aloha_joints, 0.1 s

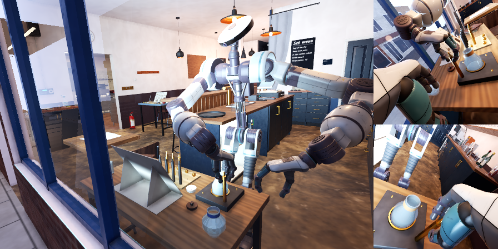R joints 75 -1 -83 59 103 -92 -105, 568 216 879, -4 3 -100, -96 29 5, 21, tips 22 37 153, 34 79 154, 9 78 154. L joints 31 74 -43 94 128 -44 -78, 569 432 892, 13 -23 -97, -47 84 -26, 68, tips 21 -14 153, 34 -102 155, 9 -102 154. Torso joints 554. Base. Camera 1310 658 1338, -73 -65 -22, -65 76 -6
[0.548, 1.292, -0.749, 1.632, 2.234, -0.763, -1.360, 0.57, 0.021, -0.014, 0.153, 0.034, -0.102, 0.155, 0.009, -0.102, 0.154, 1.305, -0.020, -1.452, 1.032, 1.801, -1.603, -1.836, 0.17, 0.022, 0.037, 0.153, 0.034, 0.079, 0.154, 0.009, 0.078, 0.154, 0.554, 0.000, 0.000, 0.000]

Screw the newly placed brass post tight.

[0.546, 1.294, -0.748, 1.634, 2.236, -0.761, -1.361, 0.57, 0.021, -0.014, 0.153, 0.034, -0.102, 0.155, 0.009, -0.102, 0.154, 1.368, -0.170, -1.571, 0.871, 1.748, -1.844, -2.276, 0.17, 0.022, 0.037, 0.152, 0.034, 0.079, 0.154, 0.009, 0.078, 0.155, 0.554, 0.000, 0.000, 0.000]
